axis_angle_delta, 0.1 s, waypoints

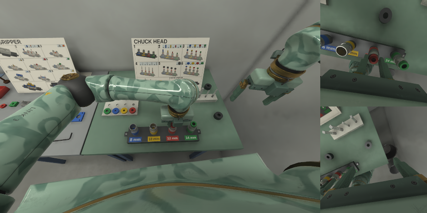R 322 -378 216, 0 -1 -100, -28 -96 1, 110. L 303 -91 109, 0 0 -100, -8 -100 0, 30. Base. Camera 122 -9 542, 54 -7 -84, -12 -99 0

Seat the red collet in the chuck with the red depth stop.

right position: 0.0 0.0 0.0
left position: 0.0 0.0 0.0; rotation: 0.94 0.26 0.24 0.2; gripper: 3.7
base: 0.0 0.1 0.0
